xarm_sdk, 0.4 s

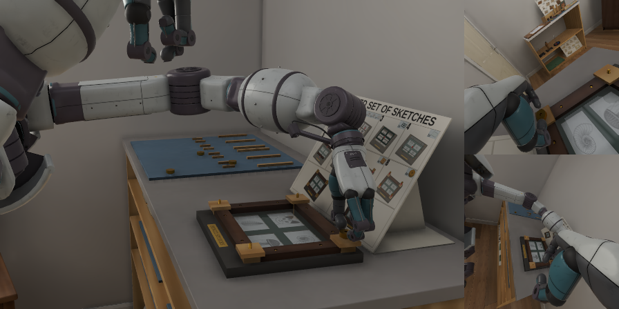R 343 -444 384, 0 0 -100, 71 71 0, 16, tips 24 32 133, 26 84 135, 8 55 93. L 718 -370 49, 0 0 -100, 19 98 0, 17, tips 24 -32 133, 26 -84 135, 9 -55 92. Base. Camera 167 -1109 427, 38 89 -24, 92 -39 0
right.set_servo_cartesian([342.8, -443.6, 384.1, 179.9, -0.2, 135.0])
right.set_gripper_position(116)
right.move_thumb(24.1, 32.4, 132.8)
right.move_index(25.6, 83.5, 134.7)
right.move_middle(8.5, 54.6, 92.8)
left.set_servo_cartesian([718.3, -370.1, 49.3, -179.8, 0.1, 168.8])
left.set_gripper_position(119)
left.move_thumb(24.0, -32.3, 132.8)
left.move_index(25.7, -84.1, 135.1)
left.move_middle(8.7, -54.6, 92.2)
base.move(0.0, 0.0, 0.0)

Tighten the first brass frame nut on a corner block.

right.set_servo_cartesian([342.2, -444.1, 383.7, 179.9, -0.1, 135.0])
right.set_gripper_position(117)
right.move_thumb(24.1, 32.2, 132.8)
left.set_servo_cartesian([717.5, -367.8, 49.3, -179.1, 0.0, 199.2])
left.set_gripper_position(118)
left.move_thumb(24.0, -32.3, 132.9)
left.move_index(25.8, -84.2, 135.0)
left.move_middle(8.7, -54.7, 92.4)
base.move(-0.2, -0.2, 0.0)
